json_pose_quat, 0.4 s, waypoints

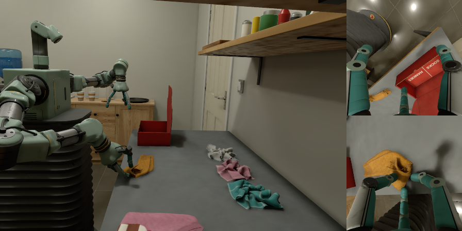R 429 -234 27, 49 38 -79, -62 -48 -62, 34, tips 0 -25 147, 22 13 146, -22 12 147. L 338 330 199, 0 0 -100, 26 97 0, 142, tips 0 82 147, 71 -41 147, -71 -41 147. Base. Camera 526 -1142 443, 9 98 -20, 100 -9 4
{"right": {"position": [0.429, -0.234, 0.027], "rotation": [0.294, -0.849, 0.416, -0.142], "gripper": 0.034, "thumb": [0.000, -0.025, 0.147], "index": [0.022, 0.013, 0.146], "middle": [-0.022, 0.012, 0.147]}, "left": {"position": [0.338, 0.330, 0.199], "rotation": [0.001, -0.131, -0.991, 0.000], "gripper": 0.142, "thumb": [0.000, 0.082, 0.147], "index": [0.071, -0.041, 0.147], "middle": [-0.071, -0.041, 0.147]}, "base": [0.000, 0.000, 0.000]}

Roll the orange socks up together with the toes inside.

{"right": {"position": [0.430, -0.234, 0.017], "index": [0.021, 0.013, 0.147], "middle": [-0.022, 0.013, 0.147]}}
